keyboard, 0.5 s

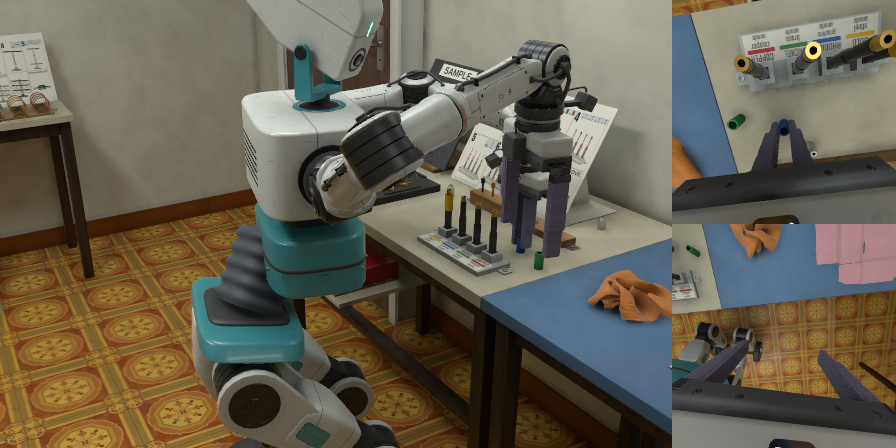R 288 475 1092, 0 100 0, 25 0 -97, 128. L 390 690 1535, 0 100 0, -48 0 88, 18. Base. Camera 718, -1 39 92, 100 2 0

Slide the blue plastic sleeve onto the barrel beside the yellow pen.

L> a29 r84 w7 e3 x18
